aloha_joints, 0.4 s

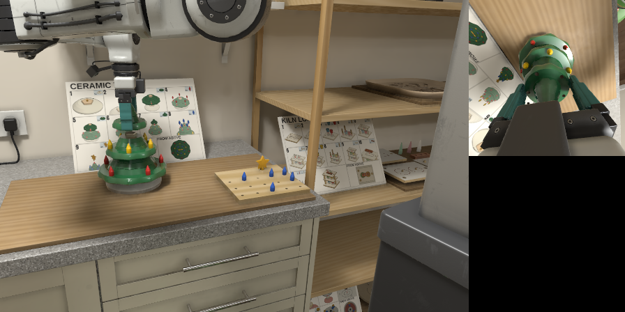R joints -49 85 94 91 -85 -86 72, 823 15 196, -1 0 -100, -91 41 1, 89. Torso joints 593. Base. Camera -157 291 450, 80 -50 -34, -52 -85 2
[-0.858, 1.478, 1.645, 1.590, -1.477, -1.505, 1.250, 0.95, 0.593, 0.000, 0.000, 0.000]

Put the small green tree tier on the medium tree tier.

[-0.858, 1.472, 1.650, 1.589, -1.467, -1.499, 1.250, 0.84, 0.593, 0.000, 0.000, 0.000]
